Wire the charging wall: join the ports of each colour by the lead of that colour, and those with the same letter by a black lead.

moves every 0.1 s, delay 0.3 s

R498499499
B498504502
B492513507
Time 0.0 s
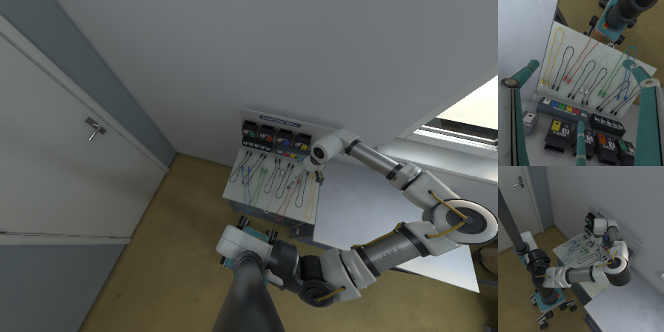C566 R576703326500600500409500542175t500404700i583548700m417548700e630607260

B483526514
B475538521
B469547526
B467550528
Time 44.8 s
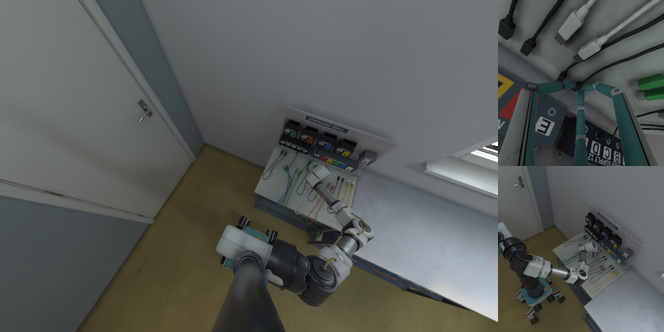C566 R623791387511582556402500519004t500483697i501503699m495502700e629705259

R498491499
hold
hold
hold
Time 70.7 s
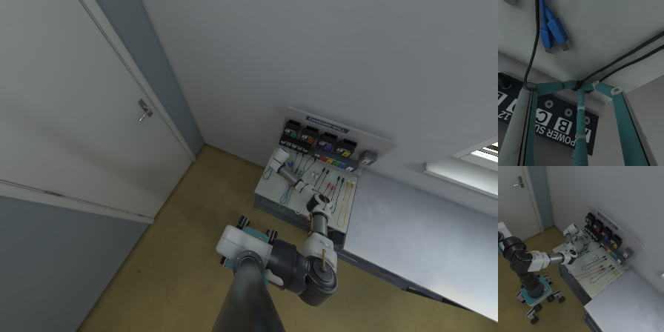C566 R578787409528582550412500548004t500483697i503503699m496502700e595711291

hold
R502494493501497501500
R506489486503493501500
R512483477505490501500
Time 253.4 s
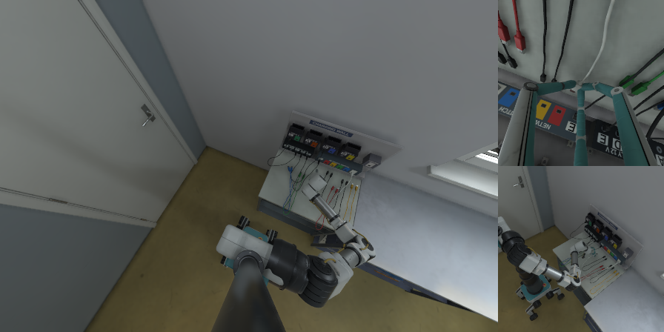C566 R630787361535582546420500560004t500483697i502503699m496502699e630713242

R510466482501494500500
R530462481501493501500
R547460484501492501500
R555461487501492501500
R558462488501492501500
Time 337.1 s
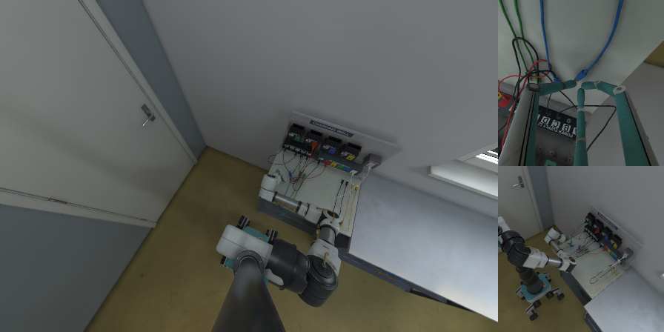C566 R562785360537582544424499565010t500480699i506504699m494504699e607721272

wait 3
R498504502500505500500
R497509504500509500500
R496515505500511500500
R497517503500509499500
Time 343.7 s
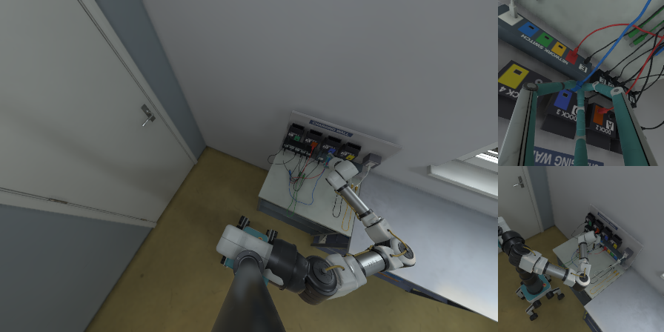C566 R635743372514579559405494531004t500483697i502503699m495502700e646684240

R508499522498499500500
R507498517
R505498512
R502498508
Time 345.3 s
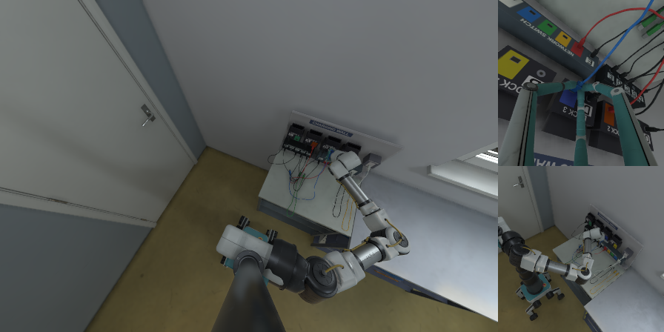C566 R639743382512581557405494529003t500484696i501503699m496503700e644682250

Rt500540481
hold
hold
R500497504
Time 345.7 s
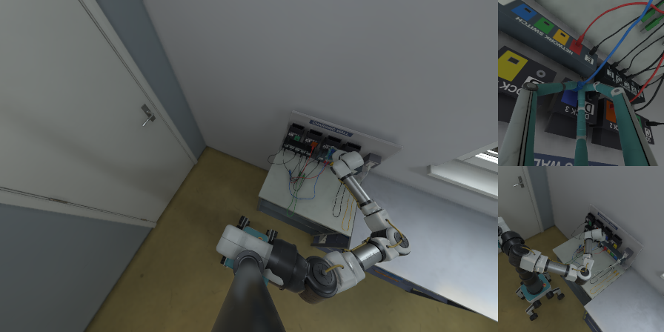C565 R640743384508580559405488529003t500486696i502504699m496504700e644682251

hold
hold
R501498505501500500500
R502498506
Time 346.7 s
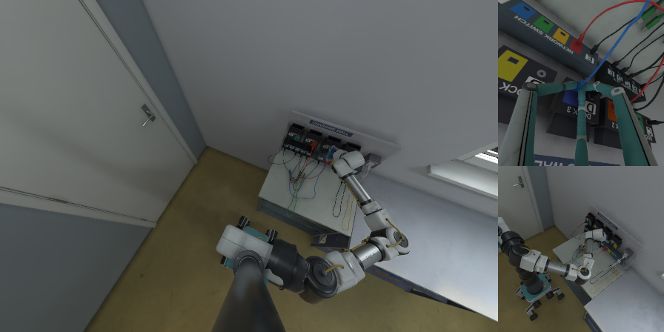C565 R641743385507580559405487529003t500486696i503504699m497504699e644682251

R499500501
R499500501
hold
hold
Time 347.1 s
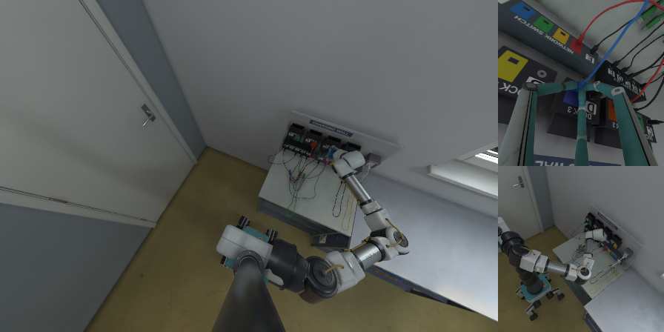C565 R641743385507580559405487529003t500486695i503504699m497504699e644682251

Rt500511495i471481482m528482483
Rt500490500i503499500m498499500
Rt500488500m498500500
R501500501500500500500t500489501
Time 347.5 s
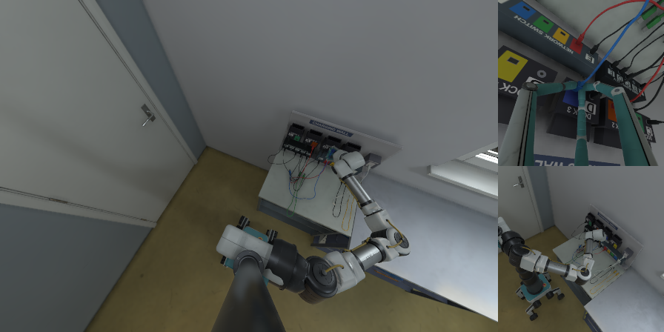C565 R641743384507580560405487529003t500485695i503504699m497504699e644682250

R500499499t500498501
Rt500505501i499498500m500498500
Rt500507500i499497499m501497499
Rt500505500i499496499m502496499
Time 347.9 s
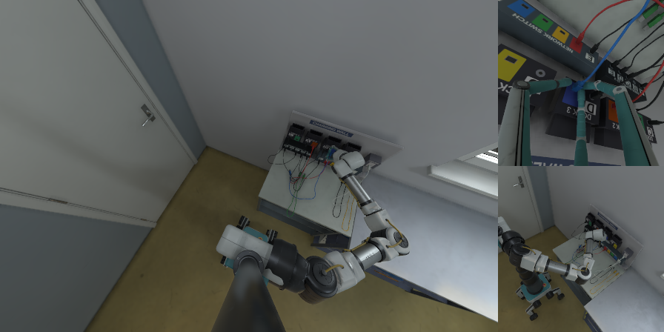C566 R641743384507580559405487529016t500472696i506504700m494504700e644683249

Ri499495499
Rm503496498
Ri498495499m503496498
hold
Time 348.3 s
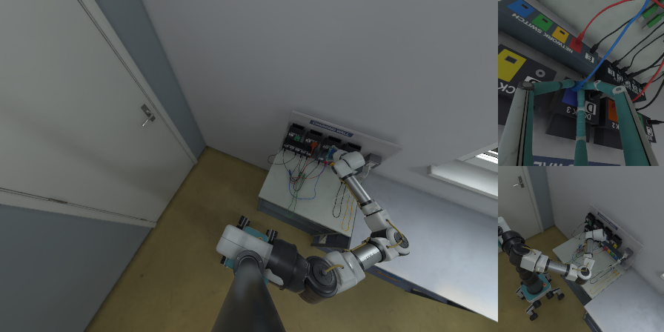C566 R641743384507580560405487529010t500479696i506504700m494503700e644682249

hold
R497489494
R494480489
R491473482
R489473478i499501499m499502501
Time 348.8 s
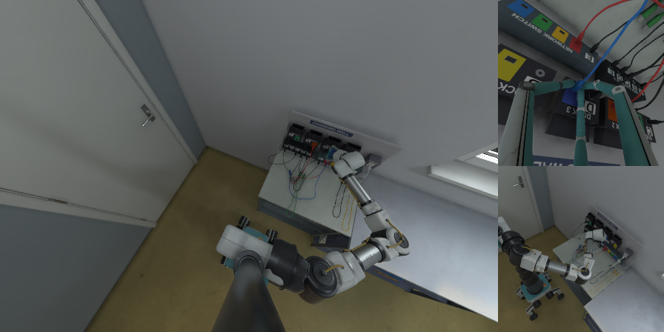C566 R641743384507580560405487529009t500479696i506503700m494503699e644682249

R490482483t500498501
R493490491t500496502
Rt500496502
Rt500497502
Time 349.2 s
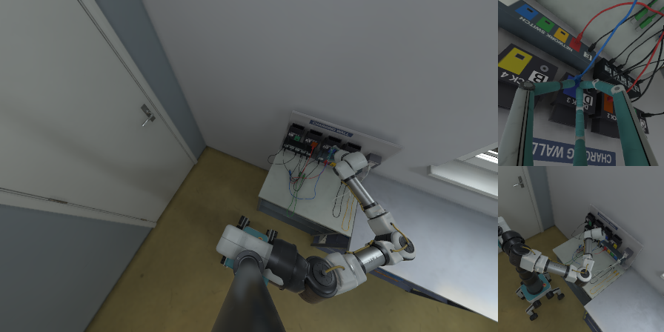C566 R638735378507580560405487529009t500480696i506502699m494501699e646679244

Rt500498501
hold
Rt500499500
R497499499t500502500i501501500m499501500
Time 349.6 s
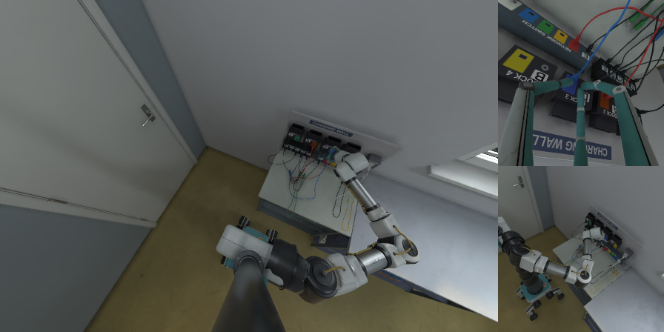C566 R637734377507580560405487529013t500474699i506503699m494503700e646679243

R490498493497499500500t500504500
R480497486494498500500t500504500
R467495477490497500500t500504500i501500500
R458496471487497500500t500504500
R452501468485497500500t500504500
R450509469484496500500t500504500e498495513
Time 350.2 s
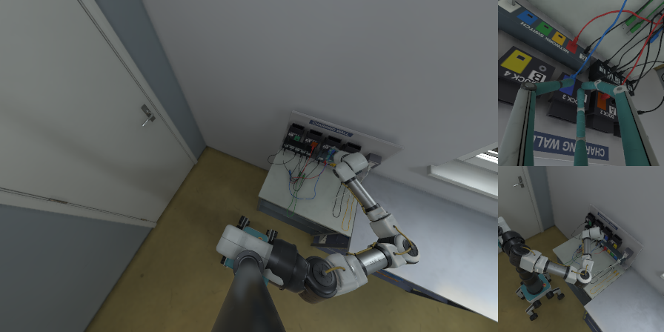C566 R634734375506582558405488528013t500478699i507504699m493504700e646678243

R450520472485496500500t500504500
R452528477486497501500t500504500
R454536479487497501500t500504500
R455538481487497501500t500504500
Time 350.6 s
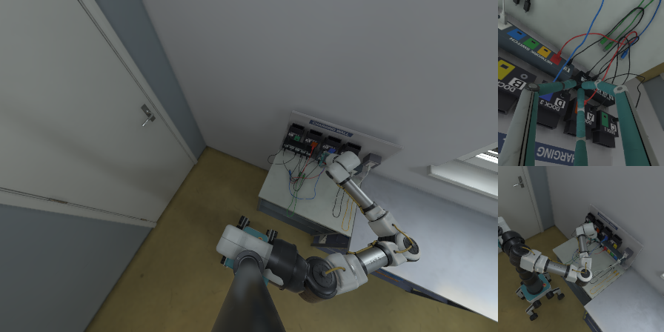C566 R618736363504591542404492526009t500484699i507504699m493504700e646677248

R455539481488497500500t500504500
R455538482488497500500t500502499i496498498m504498498
R455539481488497500500t500510496i485492494m515492493
R456540482488497500500t500501500i498499500m502499499
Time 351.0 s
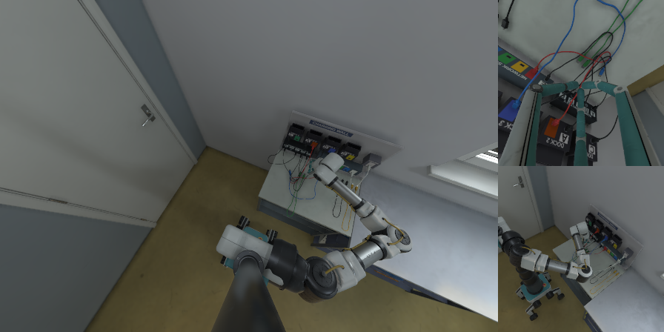C566 R604747356502596530403495524006t500488699i507504699m493504700e643680253

R460544484490498500500t500508497i489494495m512494495
R467548487491498500500t500501500i497499499m503499499
R477551491t500501500e485521509
R487552495497499500500
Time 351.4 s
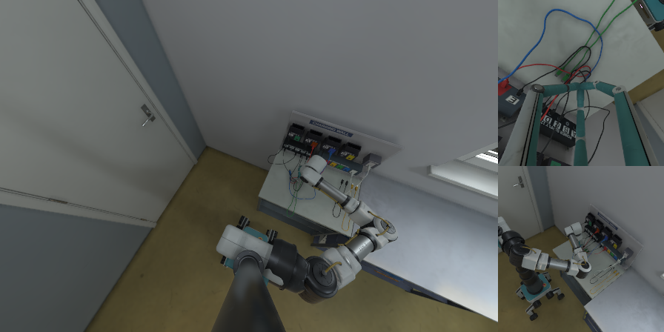C566 R587763348501599514402498520000t500492698i505502699m495502698e636689263

R494544498
R498533499t500500501i502502501m498502501
R499518500
R499507499500500500500
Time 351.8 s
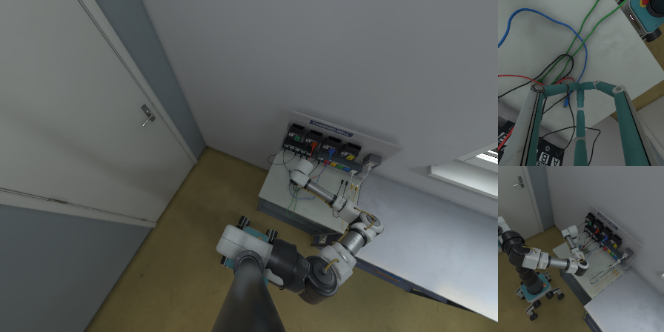C566 R580781345501600507402500519000t500492698i505502699m495502699e632696266

hold
hold
R499499500
hold
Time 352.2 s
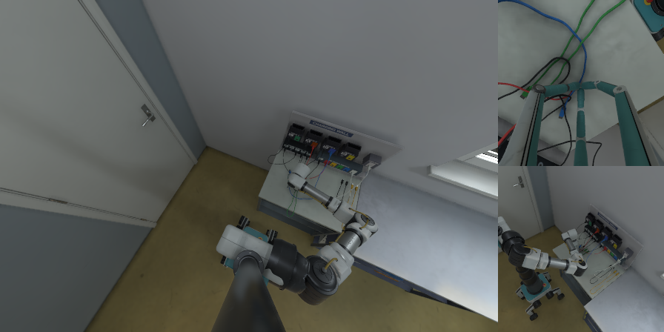C566 R580787345501600507402500519003t500492699i507504699m493504699e630698265

R500503498500496500500
R500511494500489500500
R501517492500487500500
R501520493500489500500
R500516496
hold
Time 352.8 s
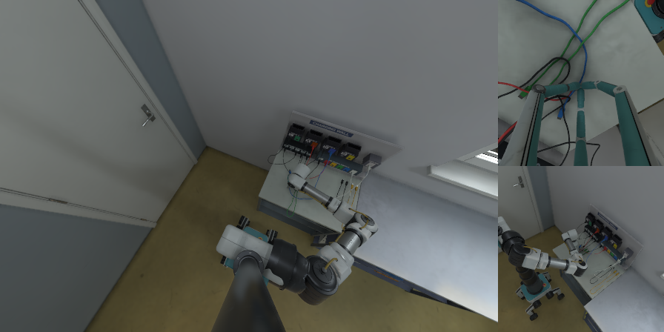C566 R580790344500600507401499512003t500492699i507504699m493504699e631699264

hold
hold
R495503491500506500500m500502500
R490503483500511500500
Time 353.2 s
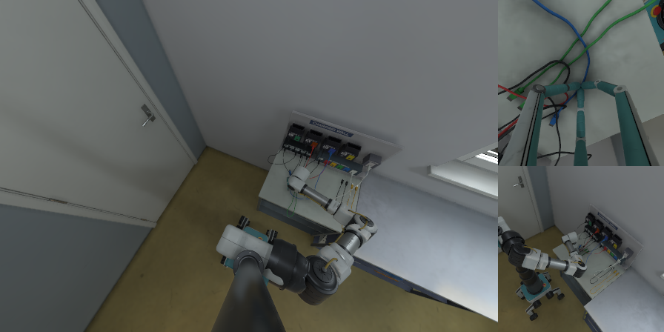C566 R581794343500600507400499505002t500492699i507503699m493503699e631700264

R485503474500515500500i502502501
R483502470500517500500t500499501i502502502m500500501
R482502469499518500500i503502502
R480502470499518500500m500499500
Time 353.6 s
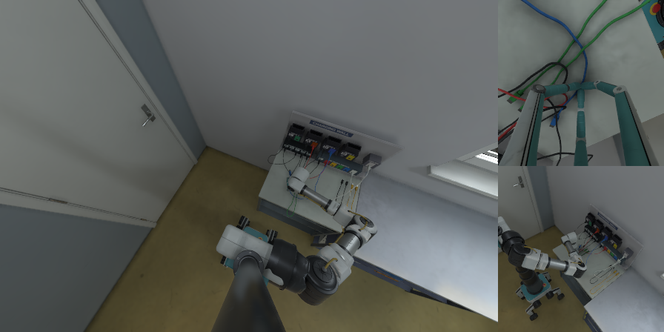C566 R580794341500600508400500510002t500493699i505503699m493504699e631701262

R477503473499517500500t500499501i504501502
R473503476499516500500
R470503480499515501500t500499500i505502501
R467503484499514501500t500499500i505502501e489514502
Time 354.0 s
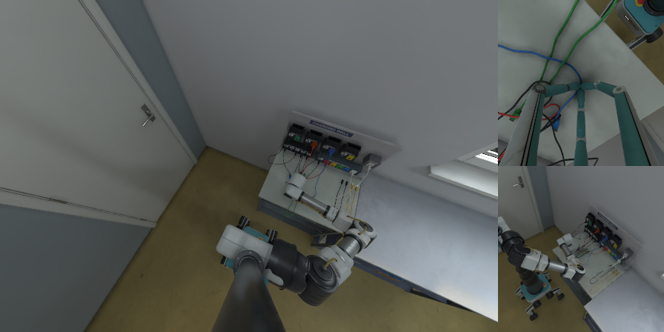C566 R574794331502600508405500532003t500492700i505504699m492505700e630706257

R465503488500513500500
R464503491500513500500
R463503495500513500500i504503502
R464503499499513501500
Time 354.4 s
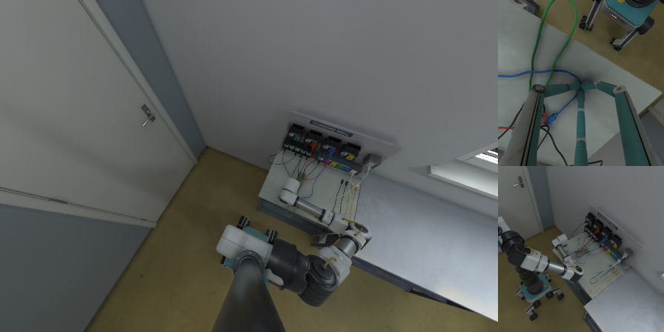C566 R566794326503600507411499546003t500491699i506503699m493504700e628709257

R467503502499511501500
R472503503500510500500
R481503502t500501500i504504502
R489503500
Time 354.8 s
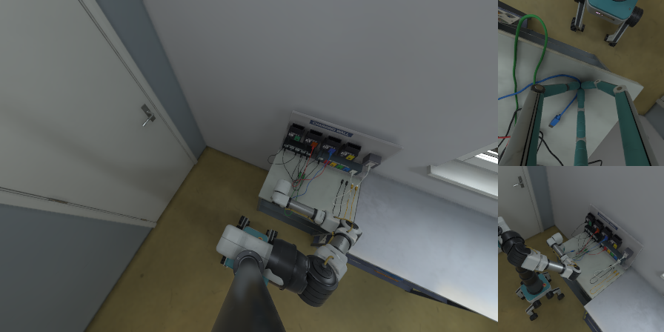C565 R553794324504600506420500560004t500491699i507503699m493504700e619716263

Rm500499500
Rt500502501
hold
Ri504504503
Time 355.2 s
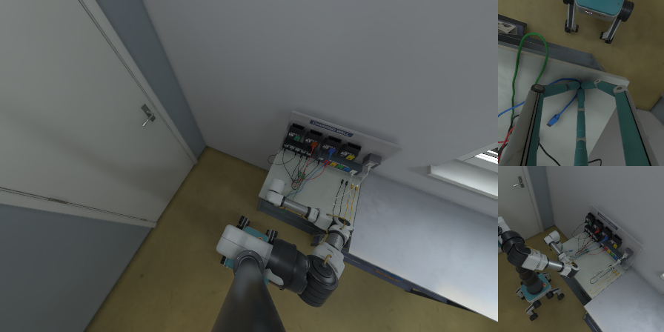C566 R548794325505600506424500565004t500491699i507503699m493504699e616718265

R497497499t500502500
R497486499t500502499i503503502m500501500
R497470497501501499500t500502499m500501500
R496454493504502496500t500501499i499499499m500499500
R499456496507504493500t500499500i497497498m500499500
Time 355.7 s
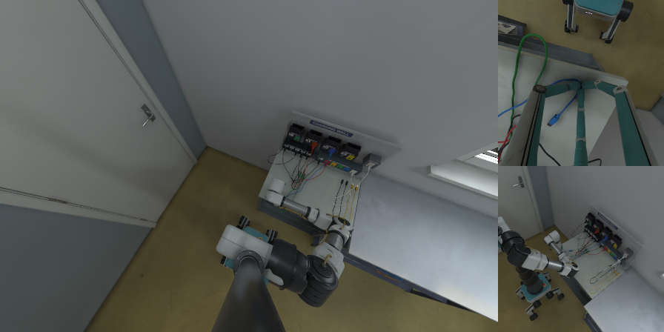C566 R548793325505600506424500565006t500492700i510506701m493504700e616718264

R506470506511505489500e499494510
R514486518513507486500e496496511
R519496525515507484500e494498511
R520500527515507484500e493500510
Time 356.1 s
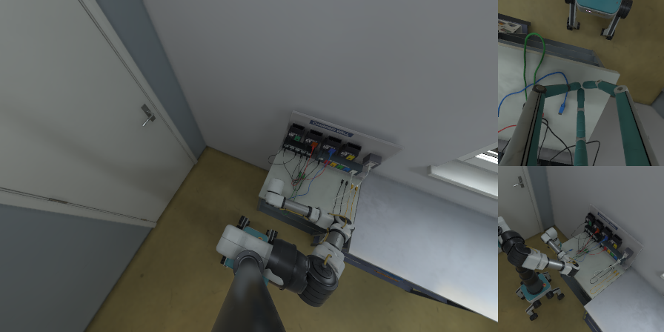C566 R549779325512598513427500568004t500492699i508505700m493504700e617716267

R521501527516507484500
R521505527515506485500
R522511528513506486500
R520517526509504490500
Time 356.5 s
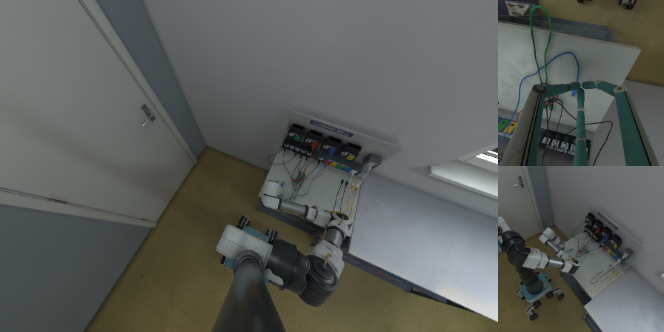C566 R556778333529592526432501573003t500492699i508504700m493504700e615715270

R515519521
R509516513502501498500
R504509506
R501504502501500500500
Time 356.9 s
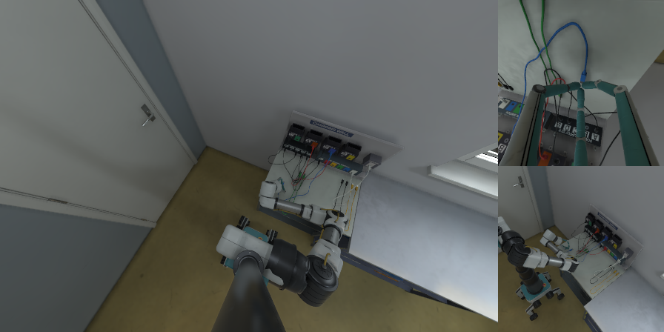C566 R565782344544582536437500577003t500492699i508504700m493504700e611716272

hold
hold
R499499499
Rt500484500i498499500m502500500
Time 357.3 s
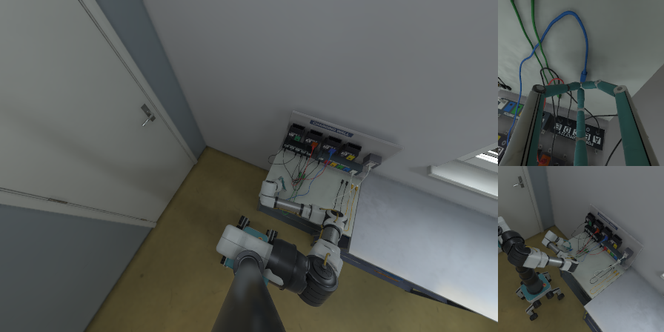C566 R567785346544582536437500578003t500492699i508504700m493504700e611717272

hold
Rt500486500
hold
hold
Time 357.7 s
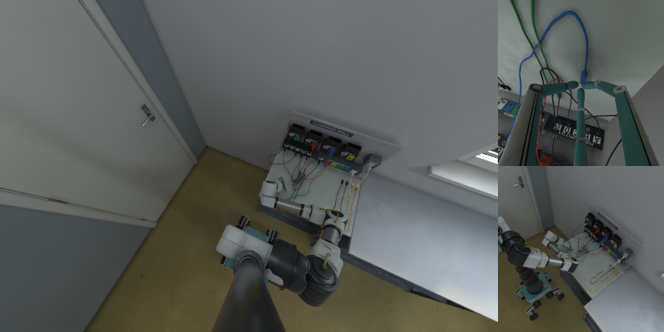C566 R567785345544582537437499578009t500482700i507504700m494504700e611717272

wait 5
R498501500500493500500
R498503500500486500500e515489495
R499505499500480500500
R499506499500478500500
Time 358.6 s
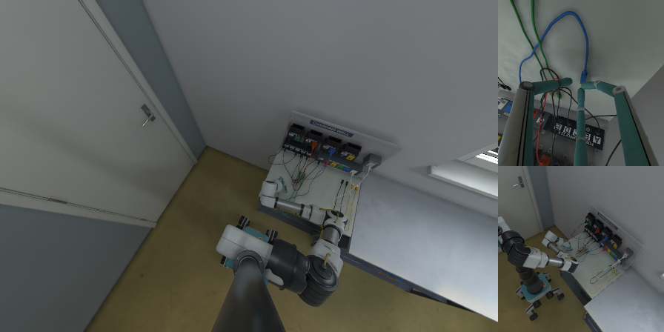C566 R567785345544582537437499578014t500474700i506504700m494504700e611717272

R499509499500478500500
R499512500500481500500
R499515500500487500500
R499516500500493500500
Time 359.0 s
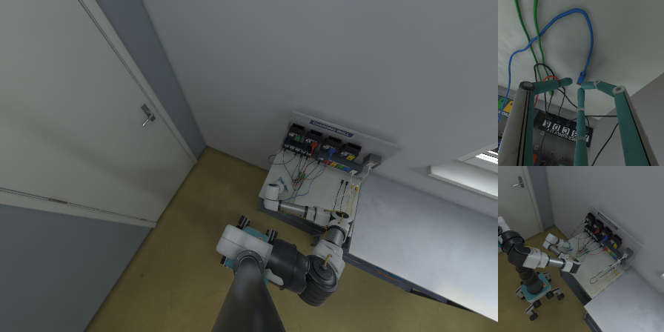C566 R566787346535582546421500562014t500474700i506504700m494504700e619712269

R499512500
hold
hold
hold
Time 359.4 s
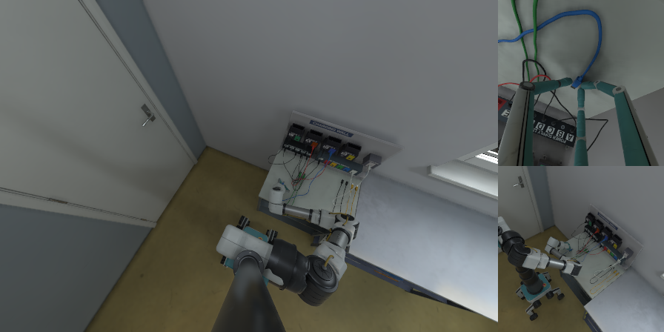C566 R565792347528582550413500550014t500473700i506504700m494504700e621711267

Rt500503500i498499500m503498500
Rt500506500i497498500m504498500
hold
Rt500506500
Rt500509497i489494495m513493494
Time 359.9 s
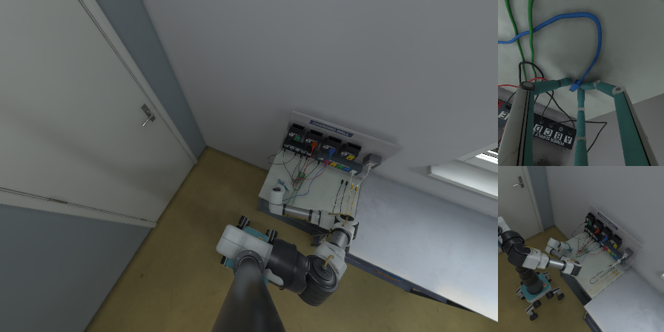C566 R565794347528582550413500549013t500474700i505503699m494503700e621712266

Rt500527489i467481480m535480479
Rt500542480i450471463m551471462
Rt500533486i458476472m543475471
Rt500531487m543475471
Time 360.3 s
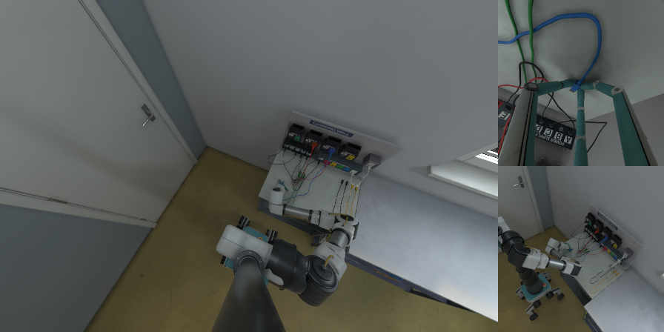C566 R565794347528582550413500549007t500480700i504502700m495502700e621712266

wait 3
R499498500
R499491500
R499484500e505492502
R499481499e506491503
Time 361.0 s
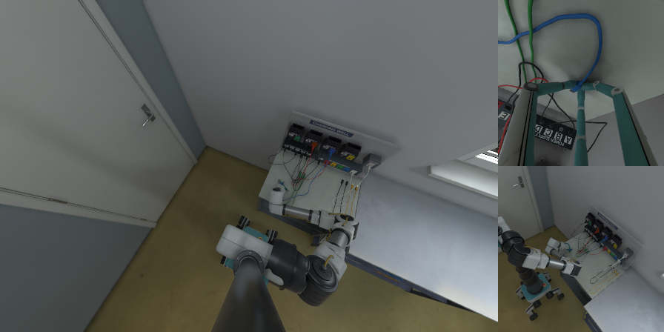C566 R565794347528582550413500549004t500483698i503503699m496502700e621712266

R499482499
hold
R499493500
hold
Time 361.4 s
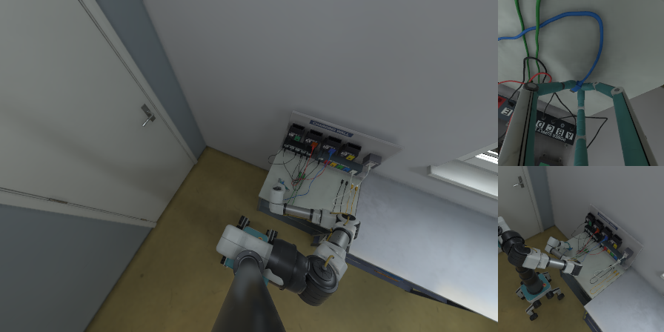C566 R565789347528582550413500549004t500483698i503503699m496502700e622710267

hold
hold
R505492491
R512485483500499500500
R523477472501498500500
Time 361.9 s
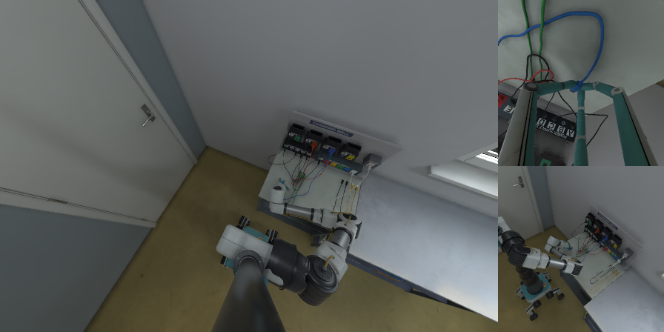C566 R565787347528582550413500549004t500483698i503503699m496502700e622709267

R532474466501497500500
R542478465501497500500e541470451
R549484467501497501500e540465445
R555490471
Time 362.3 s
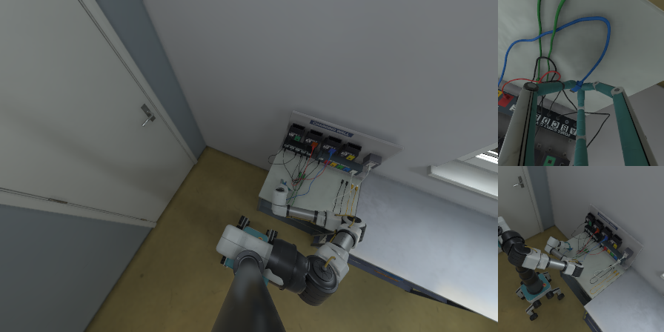C566 R571782341527582551412499548004t500483698i503503699m496502700e630705259

R557493473501497500500
R558494474501497500500
R558495474501497500500
R559495476501497500500
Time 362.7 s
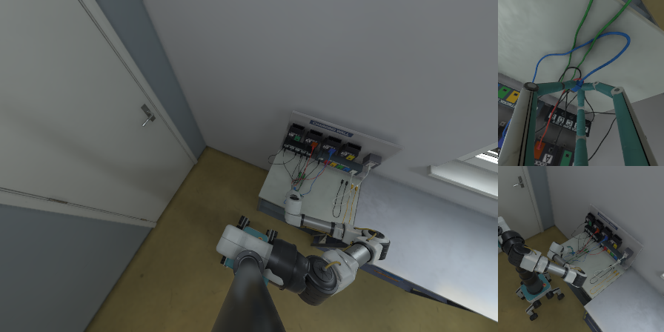C566 R585777331525581553411498545004t500483698i503503699m496502700e640696245

R560495479501497500500
R561495490501497500500
R560495502501497501500e505468468
R558495517501497501500e503478485
